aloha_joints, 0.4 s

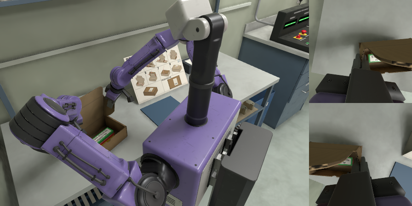R joints 141 18 32 108 -58 -43 65, 558 -128 173, 41 3 -91, 20 -98 5, 7. L joints 139 18 33 104 -55 -43 54, 570 118 174, 40 -7 -91, -30 -95 -6, 7. Torso joints 790. Base. Camera -123 469 856, 45 -65 -61, -83 -56 -1
[2.430, 0.319, 0.579, 1.817, -0.956, -0.747, 0.948, 0.07, 2.469, 0.322, 0.556, 1.881, -1.021, -0.752, 1.129, 0.07, 0.790, 0.000, 0.000, 0.000]

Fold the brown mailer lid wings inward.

[2.573, 0.047, 0.432, 1.930, -1.092, -0.481, 1.471, 0.00, 2.588, 0.061, 0.445, 1.975, -1.162, -0.545, 1.674, 0.00, 0.790, 0.000, 0.000, 0.000]
